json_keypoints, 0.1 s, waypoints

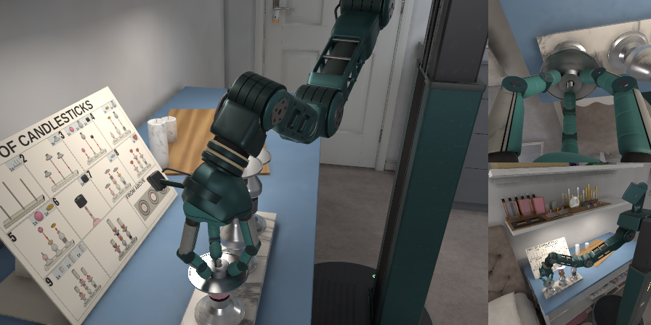R 261 590 885, 0 0 -100, -57 -82 0, 30, tips 0 -23 153, 21 12 152, -20 11 152. Base. Camera 112 1040 1285, 21 -87 -45, -97 -24 1
{"arm": {"points": [260.2, 589.6, 1004.7, 274.8, 610.0, 884.8, 246.3, 569.1, 884.7], "thumb": [0.0, -22.6, 152.7], "index": [21.1, 12.2, 152.3], "middle": [-19.7, 11.4, 152.5]}, "base": [0.0, 0.0, 0.000]}

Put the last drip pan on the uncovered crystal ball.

{"arm": {"points": [269.3, 586.5, 1031.4, 284.0, 606.7, 911.4, 255.4, 566.4, 911.3], "thumb": [0.0, -24.5, 152.6], "index": [22.5, 13.1, 152.2], "middle": [-21.1, 12.3, 152.4]}, "base": [-0.1, 0.0, 0.000]}
